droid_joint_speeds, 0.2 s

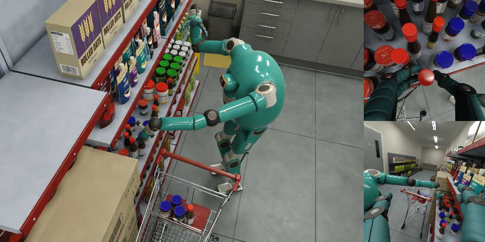R joints 42 52 43 123 -57 85 -103, 300 -242 1329, 31 95 -7, 94 -29 20, 126, tips 0 -75 146, 12 74 147, -12 74 147. L joints 82 26 -45 26 -97 68 -130, 705 147 913, 28 -39 -88, -75 -66 5, 22, tips 0 24 145, 12 -13 146, -12 -17 146. Torso joints 484. Base. Camera 832 1385 2412, -19 -65 -74, -97 25 3

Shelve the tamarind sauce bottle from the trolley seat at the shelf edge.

[0.00, 0.00, 0.01, 0.00, 0.00, 0.00, 0.00, 0.00, 0.000, 0.000, 0.000, 0.000, 0.000, 0.000, 0.000, 0.000, 0.000, -0.01, 0.01, 0.00, 0.04, 0.00, 0.00, 0.02, 0.74, 0.000, 0.026, 0.000, 0.000, -0.041, 0.000, 0.000, -0.035, 0.000, 0.000, 0.000, 0.000, 0.00]
